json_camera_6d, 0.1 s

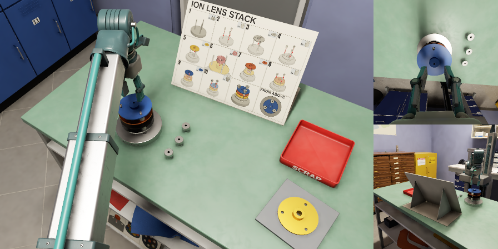R -156 -90 938, 3 62 78, 90 32 -29, 40. Camera 845, -3 -62 -78
{"arm": {"position": [-0.156, -0.090, 0.938], "rotation": [0.429, -0.716, 0.551, 0.903, 0.316, -0.291], "gripper": 0.040}}

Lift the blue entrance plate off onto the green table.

{"arm": {"position": [-0.158, -0.088, 0.945], "rotation": [0.438, -0.715, 0.545, 0.899, 0.329, -0.290], "gripper": 0.040}}
